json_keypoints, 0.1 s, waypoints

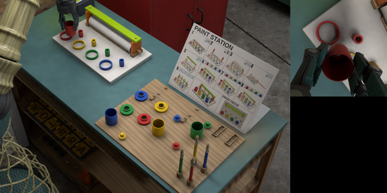R 654 225 128, 0 0 -100, 69 -72 0, 47. Base. Camera -153 -1259 1407, 44 51 -73, 76 -65 0
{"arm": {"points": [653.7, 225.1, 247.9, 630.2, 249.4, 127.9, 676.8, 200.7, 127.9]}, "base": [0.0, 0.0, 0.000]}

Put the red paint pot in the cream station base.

{"arm": {"points": [650.8, 267.3, 237.9, 630.5, 288.3, 118.0, 670.3, 246.5, 117.8]}, "base": [0.1, 0.0, 0.000]}
